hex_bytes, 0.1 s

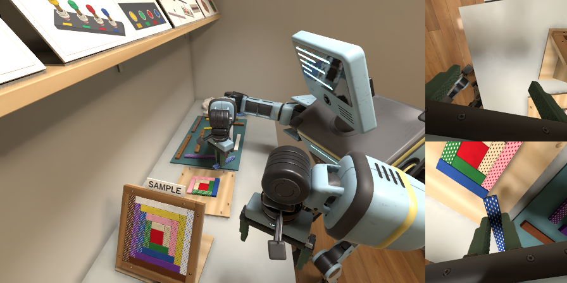R 16 575 718, 0 100 0, -62 0 78, 19. L 110 440 256, 0 100 1, -86 0 51, 110. Base. Camera 666, -2 55 84, 100 3 0

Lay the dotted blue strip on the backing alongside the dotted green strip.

8C77BA8017FC7E892AE21800800800800800800000800800800
